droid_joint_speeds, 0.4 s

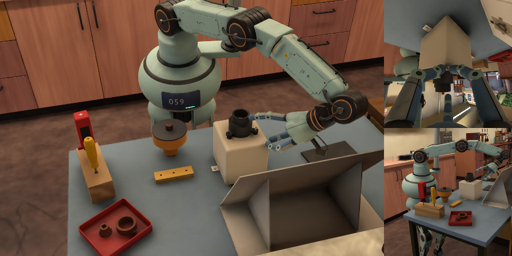R joints -35 66 38 -21 113 99, 449 250 156, -40 -61 -69, 54 -76 36, 56, tips 0 -14 147, 10 6 147, -71 41 147. Torso joints 261. Base. Camera 1325 11 886, -79 2 -61, 4 100 -3

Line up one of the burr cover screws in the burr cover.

[0.00, 0.01, -0.01, 0.00, 0.00, 0.00, 0.62, 0.000, 0.002, -0.002, -0.001, -0.006, 0.000, 0.000, 0.000, 0.000, 0.000, 0.000, 0.000, 0.000]
